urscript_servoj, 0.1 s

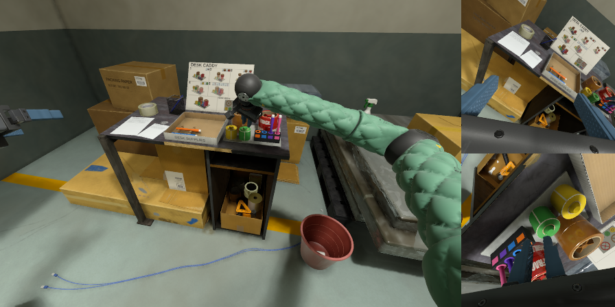R joints 79 42 -70 107 -125 96 -73, 852 -186 128, 50 -14 -86, 67 68 28, 17. L joints 24 48 15 143 55 -88 -135, 603 386 288, 90 -21 -38, -8 -94 33, 110. Torso joints 460. Base. Camera 147 -11 486, 80 -12 -59, -14 -99 0
servoj([1.3819, 0.7271, -1.2274, 1.8716, -2.1868, 1.6840, -1.2825]) # right
rq_move(217) # right
servoj([0.4184, 0.8439, 0.2684, 2.5017, 0.9656, -1.5383, -2.3478]) # left
rq_move(0) # left
set_torso([0.460])
set_base([0.000, 0.000, 0.0000])

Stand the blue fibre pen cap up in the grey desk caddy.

servoj([1.3630, 0.6619, -1.1863, 1.8025, -2.1236, 1.6956, -1.1650]) # right
set_base([0.000, 0.000, 0.0002])
